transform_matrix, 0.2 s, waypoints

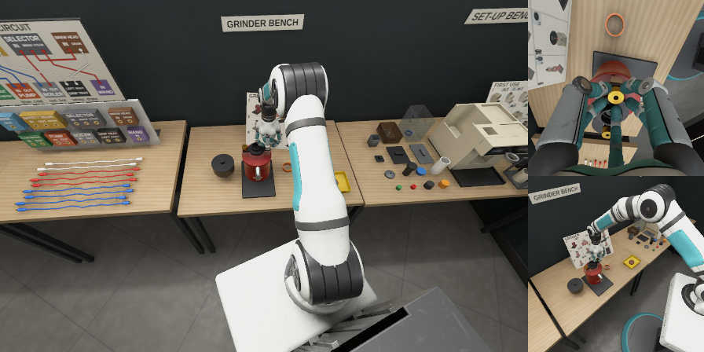R 669 -162 232, 0 0 -100, -44 90 0, 32, tips 0 -24 147, 22 -7 146, 14 19 147, -14 19 147, -23 -8 147. Base. Camera 10 156 1007, 52 -24 -82, -41 -91 0
matrix: -0.898 -0.440 -0.004 0.669 -0.440 0.898 -0.004 -0.162 0.005 -0.001 -1.000 0.232; gripper: 0.032; thumb: 0.000 -0.024 0.147; index: 0.022 -0.007 0.146; middle: 0.014 0.019 0.147; ring: -0.014 0.019 0.147; little: -0.023 -0.008 0.147
base: 0.000 0.000 0.000

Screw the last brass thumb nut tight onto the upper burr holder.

matrix: -0.627 -0.779 -0.001 0.669 -0.779 0.627 0.003 -0.161 -0.002 0.003 -1.000 0.226; index: 0.023 -0.008 0.146; ring: -0.015 0.019 0.147
